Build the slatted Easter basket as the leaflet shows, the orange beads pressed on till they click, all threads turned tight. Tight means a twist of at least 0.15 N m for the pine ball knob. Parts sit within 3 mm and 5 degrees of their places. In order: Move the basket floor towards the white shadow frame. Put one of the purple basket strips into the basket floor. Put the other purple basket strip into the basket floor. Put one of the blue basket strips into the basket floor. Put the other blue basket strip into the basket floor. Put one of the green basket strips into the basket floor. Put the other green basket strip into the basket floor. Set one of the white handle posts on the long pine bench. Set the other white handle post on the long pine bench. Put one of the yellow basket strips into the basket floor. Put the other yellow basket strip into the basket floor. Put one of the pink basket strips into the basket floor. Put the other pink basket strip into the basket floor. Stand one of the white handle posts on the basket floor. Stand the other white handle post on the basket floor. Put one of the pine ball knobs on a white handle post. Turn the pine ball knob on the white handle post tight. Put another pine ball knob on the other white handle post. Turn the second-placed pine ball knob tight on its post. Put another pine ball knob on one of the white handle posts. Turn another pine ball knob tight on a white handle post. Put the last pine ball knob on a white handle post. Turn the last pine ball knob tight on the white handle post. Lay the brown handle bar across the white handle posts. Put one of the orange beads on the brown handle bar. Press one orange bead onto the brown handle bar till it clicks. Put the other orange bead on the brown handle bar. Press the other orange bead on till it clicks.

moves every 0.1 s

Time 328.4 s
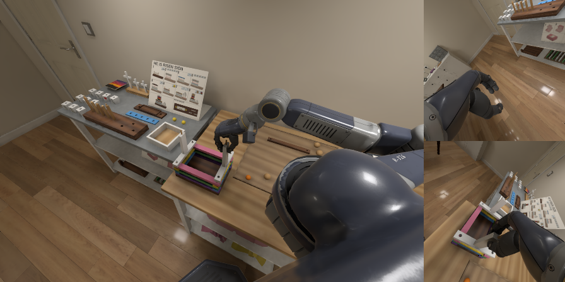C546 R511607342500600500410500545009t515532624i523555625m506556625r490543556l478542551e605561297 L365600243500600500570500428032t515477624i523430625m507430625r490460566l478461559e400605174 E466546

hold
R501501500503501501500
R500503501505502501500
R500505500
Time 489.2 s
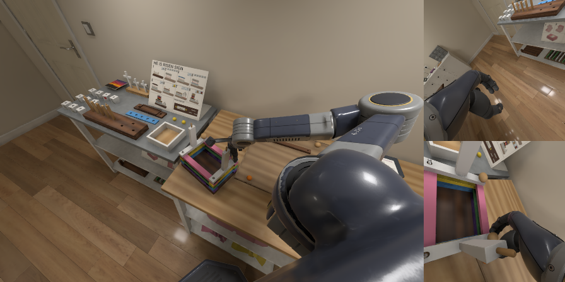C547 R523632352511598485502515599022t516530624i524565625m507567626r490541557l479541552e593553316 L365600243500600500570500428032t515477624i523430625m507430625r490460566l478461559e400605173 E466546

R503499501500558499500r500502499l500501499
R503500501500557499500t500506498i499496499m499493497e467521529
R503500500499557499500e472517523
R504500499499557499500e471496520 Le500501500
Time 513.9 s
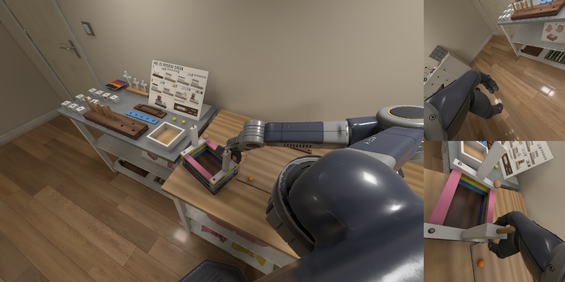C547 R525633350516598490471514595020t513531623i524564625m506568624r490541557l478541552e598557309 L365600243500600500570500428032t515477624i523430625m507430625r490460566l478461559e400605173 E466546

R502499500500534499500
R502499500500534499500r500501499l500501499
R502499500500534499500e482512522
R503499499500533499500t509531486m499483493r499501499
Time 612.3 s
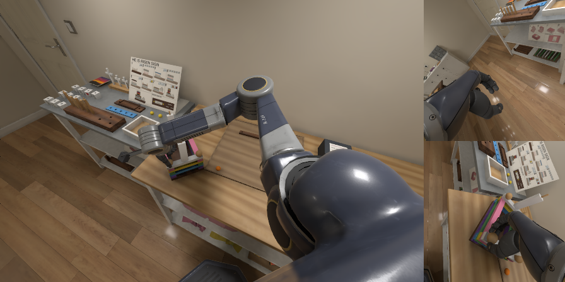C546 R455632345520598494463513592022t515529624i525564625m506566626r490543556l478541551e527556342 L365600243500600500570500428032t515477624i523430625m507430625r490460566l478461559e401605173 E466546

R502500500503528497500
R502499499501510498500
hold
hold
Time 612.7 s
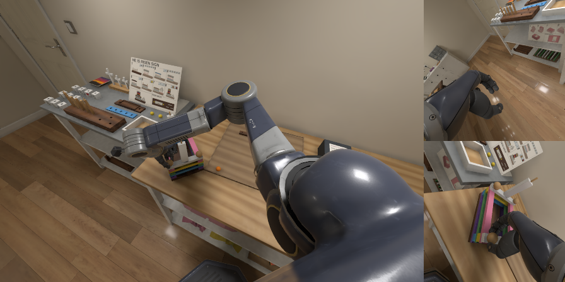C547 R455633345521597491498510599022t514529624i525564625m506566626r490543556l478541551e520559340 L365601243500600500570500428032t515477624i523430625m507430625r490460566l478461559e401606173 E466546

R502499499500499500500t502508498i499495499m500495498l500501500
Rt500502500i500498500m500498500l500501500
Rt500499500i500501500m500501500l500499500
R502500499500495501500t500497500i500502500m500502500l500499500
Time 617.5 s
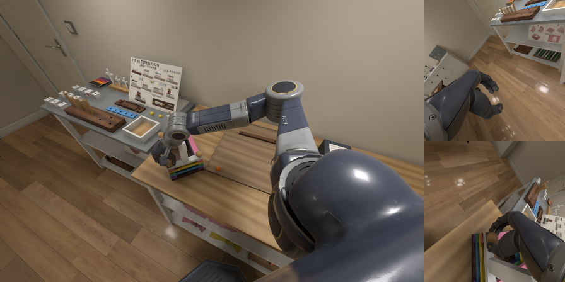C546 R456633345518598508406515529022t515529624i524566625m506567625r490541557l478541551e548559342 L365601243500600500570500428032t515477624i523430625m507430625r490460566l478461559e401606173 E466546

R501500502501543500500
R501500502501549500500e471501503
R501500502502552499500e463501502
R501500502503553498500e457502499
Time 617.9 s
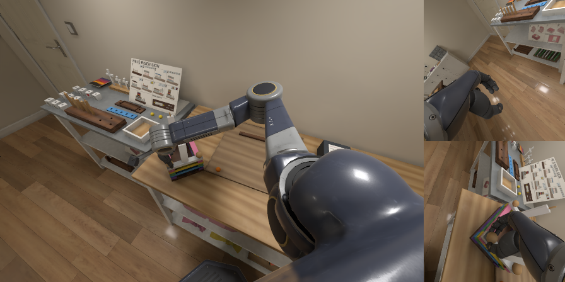C546 R456634345520598495450514585022t516529624i524566625m506566625r490542556l478542551e536560343 L365602243500600500570500428032t515477624i523430625m507430625r490460566l478461559e402606173 E466546

R501500501504552497500
R500500501505552494500e447507492
R500500500505540494500
R501499500503519497500
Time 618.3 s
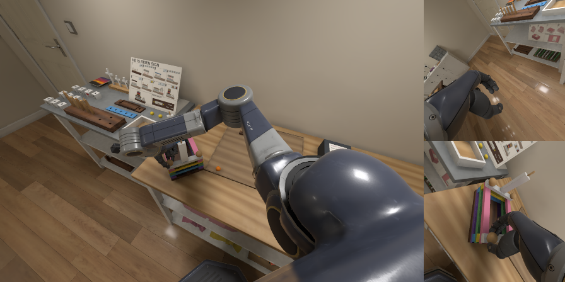C546 R455633345521597488513509599022t514529624i524565625m506566625r490542556l478542551e517562340 L365601243500600500570500428032t515477624i523430625m507430625r490460566l478461559e401606173 E466546

hold
Rt503508498i499495499m500496498r500501500
Rt503510498m500495498
Rt501505499i499497499m500498499
Rt499500500i500500499m500500501r500499500
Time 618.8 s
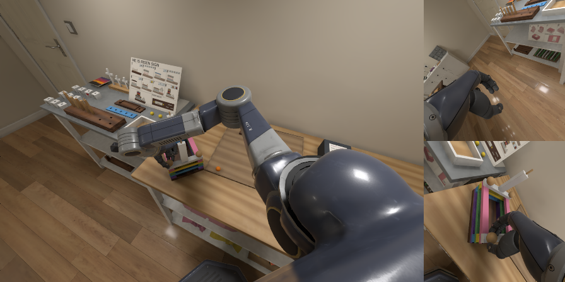C546 R455633345521597488514509599024t514528624i524566625m506566625r490543556l478542551e516562340 L365601243500600500570500428032t515477624i523430625m507430625r490460566l478461559e401606173 E466546

Rt499499500i500501500m500502500
R500500499500499500500t500497500i500503500m500503500
R500500499499488502500
R501500499496468505500
R503499499495454505500e545493508
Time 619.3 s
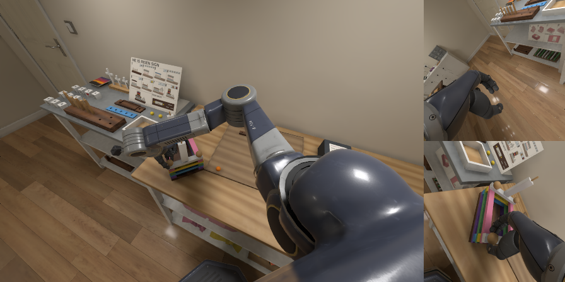C546 R455633345520597490491512599029t514525624i524568625m506569626r490542556l478542551e523561341 L365601243500600500570500428032t515477624i523430625m507430625r490460566l478461559e401606173 E466546

R504499498496449505500r500499502l500499501e546492505
R503499498497448503500t501500500r500499506l501498505e544494502
R502499498498447502500r500499505l500498504e539495499
R502499498499450501500l501498504e533493498
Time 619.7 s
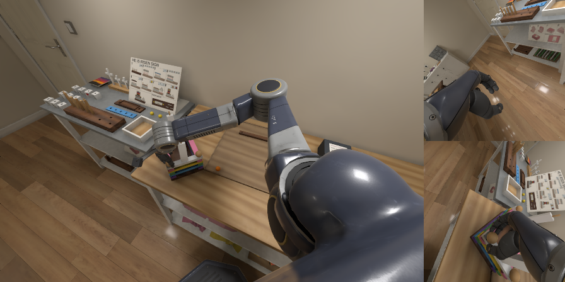C546 R455633345520598501424515563029t515525624i524569625m506569626r490540561l478540554e540557342 L365600243500600500570500428032t515477624i523430625m507430625r490460566l478461559e400605173 E466546

R502499499500456501500r500500502l500499504e523492498
R502499500500460501500r500500502 Le502499500
R502500499499461501500r500500502
R502499500499462501500r500500502l501500502
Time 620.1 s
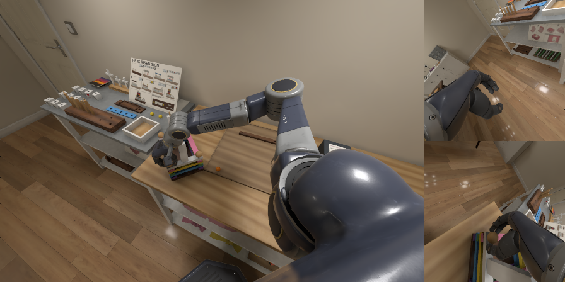C546 R456634345516598512401515505030t515525624i524569625m506570626r490540563l478539558e549558342 L365602243500600500570500428032t515477624i523430625m507430625r490460566l478461559e401606173 E466546

R502498500500462500500r500500502
R502500499500460500500r500500502e498531499
R502500499500457500500e492538498
R503500500500453500500
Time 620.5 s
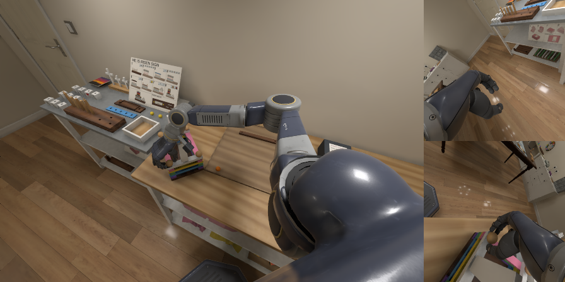C547 R456633345506598519416515448030t515525624i524569625m506570626r490540565l479539560e549570341 L365601243500600500570500428032t515477624i523430625m507430625r490460566l478461559e401606173 E466546

R503500501500450500500
R503500500500448500500e465502503
R503500500500447499500
R502499501500447499500e457491500
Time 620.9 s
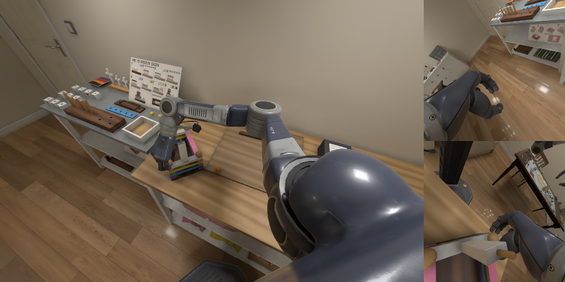C547 R457633345491598517477514404030t515525624i524569625m506570626r490540566l479539560e536573341 L365601243500600500570500428032t515477624i523430625m507430625r490460566l478461559e401606173 E466546

R501499501500448500500e458485498
R501499501501461500500
R501499500501483500500
hold
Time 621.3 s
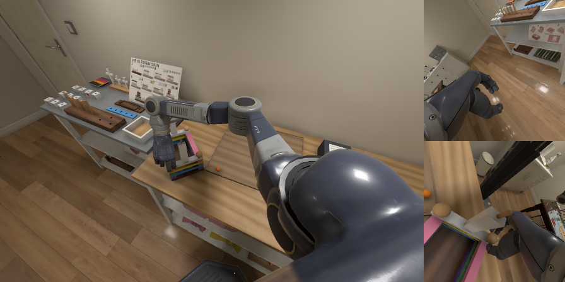C546 R456634346484598510531514406030t515525624i524569625m506570626r490540566l479539560e524570341 L365602243500600500570500428032t515477624i523430625m507430625r490460566l478461559e402606173 E466546

R502500500500500499500
R502500500
Rt500501500m500499500
Rt500505500i499496500m500494500
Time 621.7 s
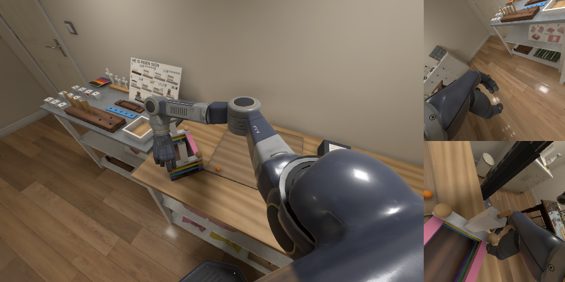C547 R456634346485598509531514406030t515525624i524569625m506569626r490540566l479539560e523570341 L365602243500600500570500428032t515477624i523430625m507430625r490460566l478461559e401606173 E466546

hold
R502499500t500505500i500495500m500494500
R502499500t500499500i500496500m500500499
R501499500500501501500i500495500
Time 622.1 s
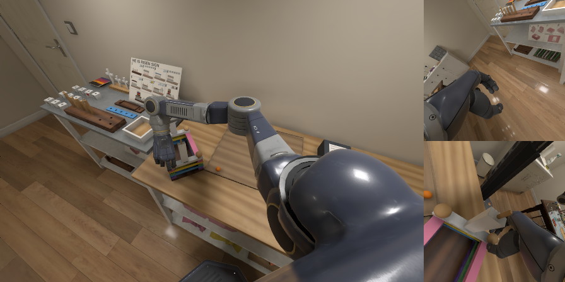C546 R456633346485598509531514406024t515527625i524564625m506567626r490540566l479539560e523570341 L365602243500600500570500428032t515477624i523430625m507430625r490460566l478461559e401606173 E466546

R501500500t501506498i500499499m500495498
R501500499500514500500t501510498i499497499m500492498r500500498l500500498
R501500499501535500500t501513497i499496498m500491498r500500497e526504503
R501499499501548501500t501509498i499497499m500494498l501500497
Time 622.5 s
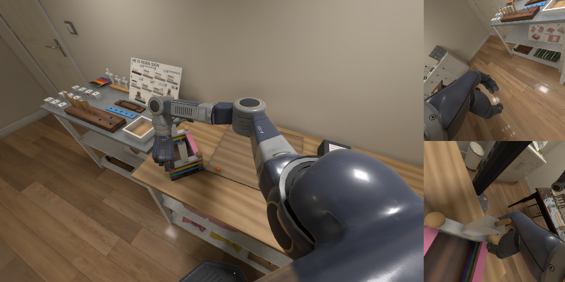C546 R457633346487598514506515401022t515528624i524564625m507566626r490540564l479539558e529571341 L365602243500600500570500428032t515477624i523430625m507430625r490460566l478461559e402606173 E466546

R501499499500552501500i499496499m499493498r500500497e539505501
R500500499500553501500t501510498r500500497l501500497e538501499
R500500500500553501500t501511497i499495498m499491497e535496498
R500499500500550501500m500491497r500500497l500500498
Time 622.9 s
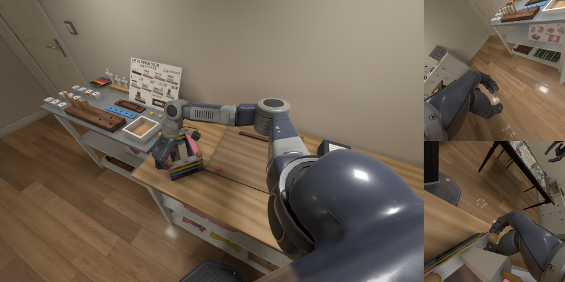C546 R456633345501598519434515426022t515529624i523564625m506567626r491540560l480539555e545571341 L365601243500600500570500428032t515477624i523430625m507430625r490460566l478461559e401606173 E466546

R500499501500547501500i499494498l500500498e519484499
R500499501500544501500r499501497l500500498
R500499501501541501500t500510498l500501498
R501500501501540500500
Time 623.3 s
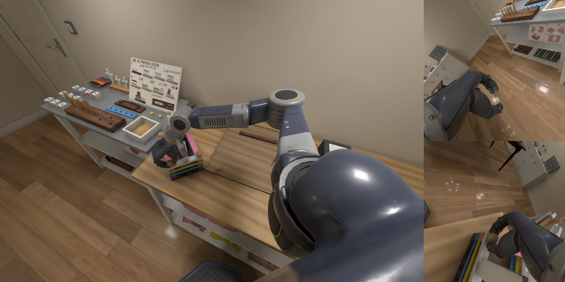C546 R456633345511598515404514476022t516529624i523565625m506567626r490541558l479539553e551563341 L365601243500600500570500428032t515477624i523430625m507430625r490460566l478461559e401606173 E466546

R501500501501540500500e492490502
R501500501501540500500t499510497r500501499l500501499
R501499502500541500500e483498503
R501500502500545500500
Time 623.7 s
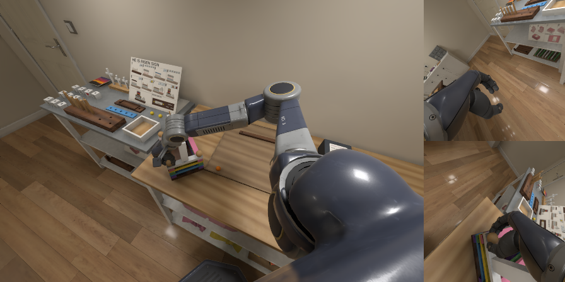C546 R456633345518598507407514535022t515529624i523565625m506567626r490541557l478541552e546560342 L365601243500600500570500428032t515477624i523430625m507430625r490460566l478461559e401605173 E466546

R502500502501550499500i500495499r500502499l500501499e466501503
R502500502502553498500
R501500501504553498500e453505498
R500500501505552496500
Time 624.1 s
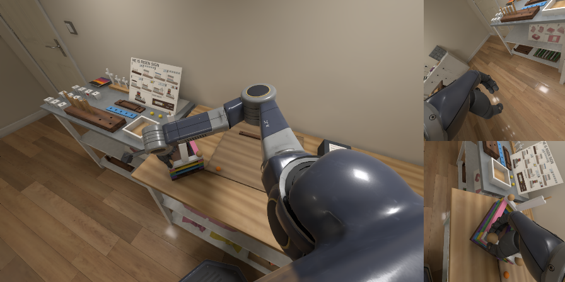C546 R456633345519598493466513593022t515528624i524564625m506566626r490543556l478542551e530562342 L365601243500600500570500428032t515477624i523430625m507430625r490460566l478461559e401606173 E466546

R501500500505549494500e449506491
R501499499504532495500
R501499499502512497500
hold
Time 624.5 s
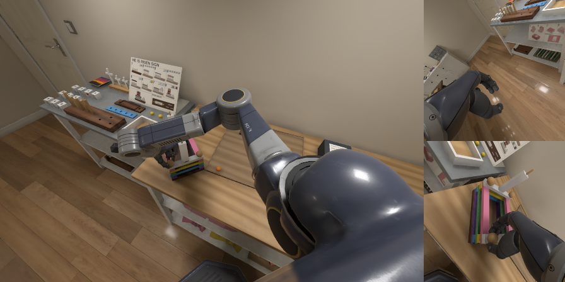C547 R456633345521597488515509599022t513528624i524564625m506567626r490543556l478542551e516563339 L365601243500600500570500428032t515477624i523430625m507430625r490460566l478461559e402606173 E466546

hold
R502499499500499500500t501509498i499497499m500492497
Rt500503500i500499500m500497499
R502499499500499500500t500499500i500501500m500501500
R502499499500495501500t500498500i500502500m500502500
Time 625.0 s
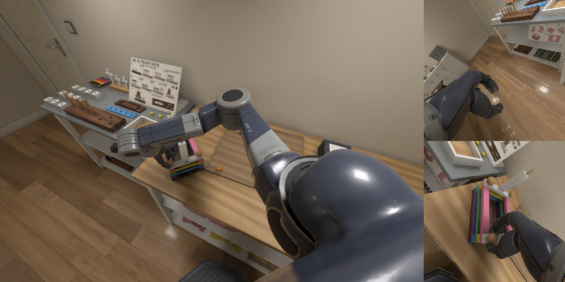C547 R456633345522597488514509599024t514528624i525565625m507568627r490543556l478542551e516563340 L365601243500600500570500428032t515477624i523430625m507430625r490460566l478461559e401606173 E466546

R502500499498478504500t500497500i500503500m500503500
R502500499495460506500
R503499499495450505500r500499501l500500501e548492507
R502499499496448504500i500501500m500500499r500498504l500499504
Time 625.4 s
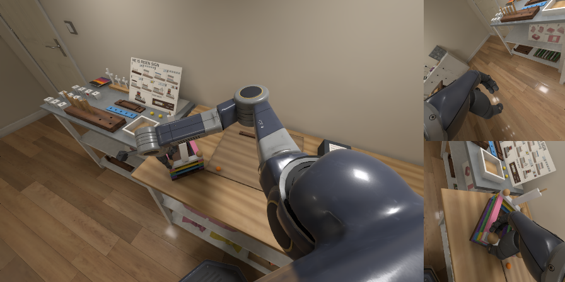C547 R456633345520598494463514592029t514525624i525568625m507571627r490543556l478542551e530562342 L365601243500600500570500428032t515477624i523430625m507430625r490460566l478461559e401606173 E466546

R502499498497448502500t501499500i499501500l500499503e542495501
R502499498499448501500m500499499r500498506l501498505
R502499498500452501500r500500504l501500503e527490497
R501499499499458501500r500500504l500500503
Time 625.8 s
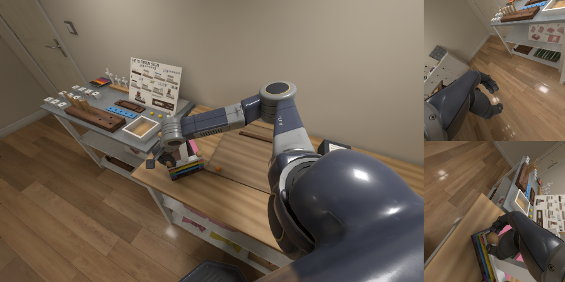C547 R456633345519598507410515540030t515524624i524568625m507570626r490541562l478540556e545558342 L365601243500600500570500428032t515477624i523430625m507430625r490460566l478461559e401606173 E466546

R502499500499461501500r500500502l500500502e515500498 Le499500501
R502499500499462501500r500500502
R502500500500463501500r500500502
R502500500500461501500l501500501
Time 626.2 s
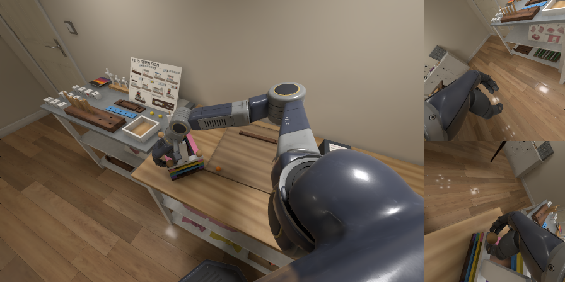C547 R456633345512598515402515484030t515524624i524568625m507570625r490541565l478540558e550562341 L365601243500600500570500428032t515477624i523430625m507430625r490460566l478461559e401606173 E466546

R503499500500458500500r500499501e495536498
R503499499500455500500
R503501499500452500500l500499501
R502500500500449500500
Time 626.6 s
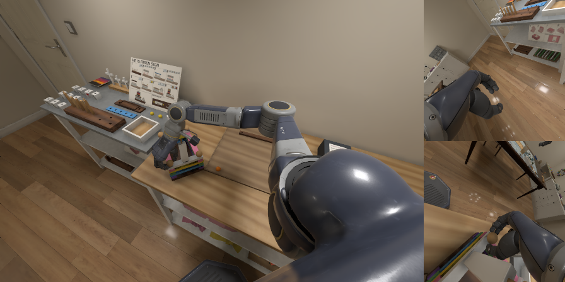C547 R456633345500598519434514427030t515524624i524569625m507570625r490540566l479540559e546574341 L365601243500600500570500428032t515477624i523430625m507430625r490460566l478461559e401606173 E466546

R502500501500447499500e460498503
R502500501500447499500
R502499501501447500500e457488500
R501499501501452500500
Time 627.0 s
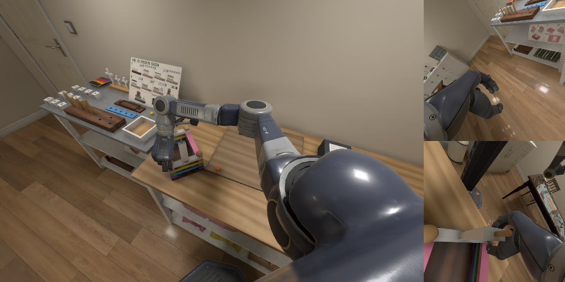C547 R457633345486598513507514401030t515524624i524569625m507570625r490540566l479539560e529572341 L365601243500600500570500428032t515477624i523430625m507430625r490460566l478461559e401606173 E466546

R501499501501472499500
R501499500501491499500
R502499501
hold
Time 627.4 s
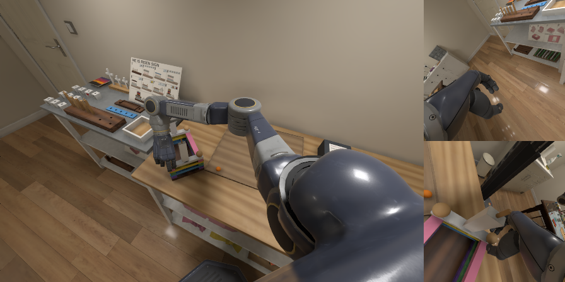C547 R457633346484598510531514406030t515524624i524569625m507570625r490540566l479539560e523571341 L365601243500600500570500428032t515477624i523430625m507430625r490460566l478461559e401606173 E466546

Rt500505500i500495500m500494500
R502500500
R502500500500501501500i500495500m500494500
Rt501501500i500499500m499498499
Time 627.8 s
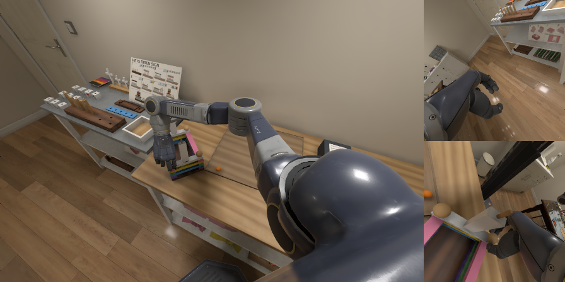C546 R457633346484598510531514406024t515527625i524566626m507566626r490540566l479539560e524571341 L365601243500600500570500428032t515477624i523430625m507430625r490460566l478461559e401606173 E466546

R502499500500501500500t501506498i499497499m499496498r500500499l500500499
Rt501511497i499495498m499495497r500500497l501500497
R501500500500505500500t501512497m500494498e501496501
R501500499500524500500i499494499m500494498r500500497l501501497
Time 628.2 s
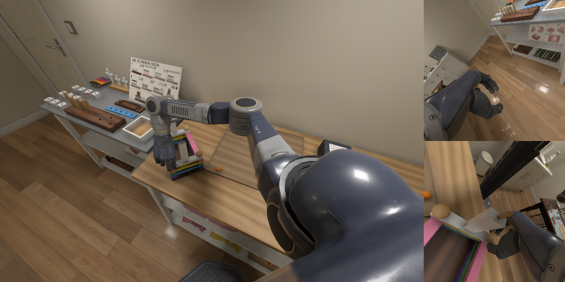C547 R457633346484598510527514405023t514528624i524565625m506566625r490540563l479539557e525570341 L365601243500600500570500428032t515477624i523430625m507430625r490460566l478461559e401606173 E466546

R501499499500543501500r500500497l501501497
R501499499500551501500e540507501
R501500499500552501500i499494498r500500497l500500498
R500500499500553501500e537499498
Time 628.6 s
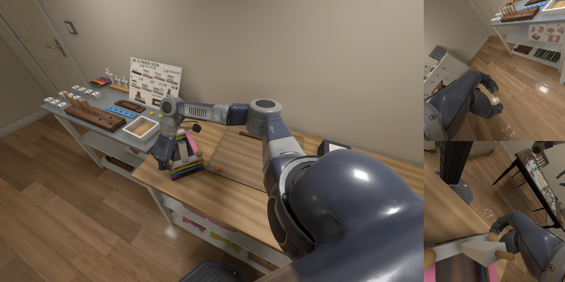C546 R457634345495598518459515410022t514529624i523565626m506566626r491540560l479540554e540573341 L365601243500600500570500428032t515477624i523430625m507430625r490460566l478461559e401606173 E466546

R500500500500552501500m500493498r500501497l500500498
R500500500500549501500e525489498
R500499500501546501500
R500499501501543500500t502510498r499501499l500501499e506477501
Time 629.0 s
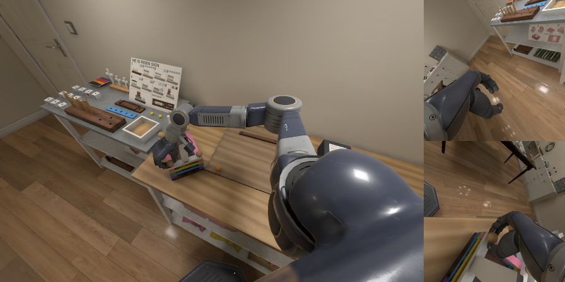C546 R456634345508598518408514462022t514529624i524566625m506566626r491541558l479540552e551568341 L365601243500600500570500428032t515477624i523430625m507430625r490460566l478461559e401606173 E466546

R500500501500540500500
R500500501501539501500e496489501 Le499499501
R501500501501539500500r500501499l500501499
R501500501500540500500
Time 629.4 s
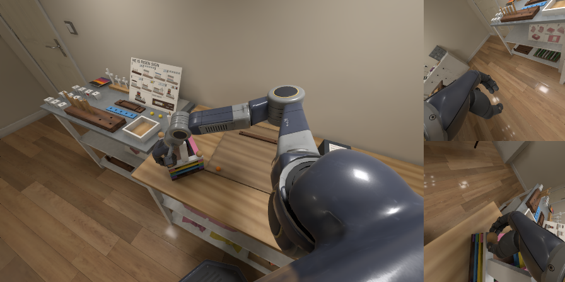C546 R456633345517598510403514521022t515529624i524566625m506566626r490541557l478541552e550562342 L365601243500600500570500428032t515477624i523430625m507430625r490460566l478461559e401606174 E466546

R501500501500543500500
R500500501501548500500e470501503
R500500501502552499500
R501500501503553498500e456504500
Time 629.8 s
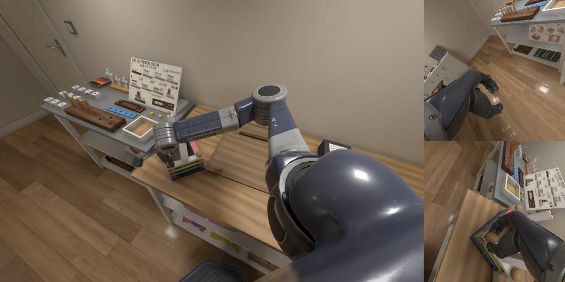C546 R456633345520598498440514579022t515528624i524566625m506566626r490542556l478542551e538563343 L365601243500600500570500428032t515477624i523430625m507430625r490460566l478461559e401606173 E466546

R501500501504552497500
R500500501505552495500e447508492
R500500500505542494500
R501500500503521496500
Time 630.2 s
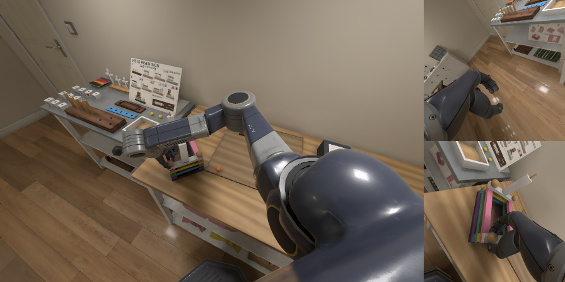C546 R456634346521597489510509599022t514528624i524565625m506566626r490542556l478542551e518566340 L365602243500600500570500428032t515477624i523430625m507430625r490460566l478461559e402606173 E466546

R502500500501506499500
hold
hold
R501500499500499500500t501506498i500497499m500496498r500501500
Rt500501500i500499500m500499500r500501500
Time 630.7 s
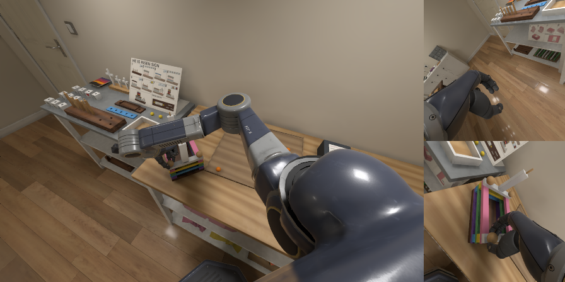C547 R456634345522597488515509599023t514528624i524566625m506566626r490542556l478542551e517567340 L365602243500600500570500428032t515477624i523430625m507430625r490460566l478461559e402606173 E466546

Rt500499500i500501500m500501500r500499500
R501499500500496501500t500497500i500503500m500503500r500499500
R501499499498478503500t500497500i500503500m500503500e519495505
R502499499496459506500
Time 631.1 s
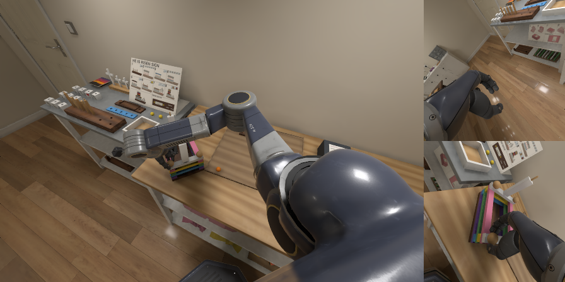C547 R456634345521597490500510599028t514526624i524568625m506569626r490542556l478542551e520566341 L365602243500600500570500428032t515477624i523430625m507430625r490460566l478461559e402606173 E466546

R503499499495450505500i499500500e547492507
R503499499496448504500r500499502l500499501
R503499498497448502500t501500500m500500499r500499506l501497503e544492501
R502500498498449501500i501500500l500498505
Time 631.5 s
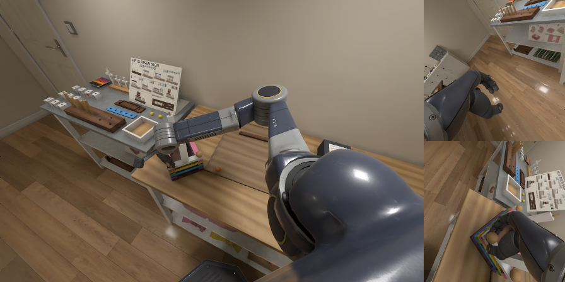C547 R456634345521598502424515563030t514524624i523569625m506570626r490540560l479539553e540562342 L365601243500600500570500428032t515477624i523430625m507430625r490460566l478461559e401606173 E466546

R501499498499452501500l500499503e528490497 Le498500502
R502499499500457501500r500500502l501499502
R503499500500460501500r500500502l501500502
R502499499499461501500r500500502e512509498
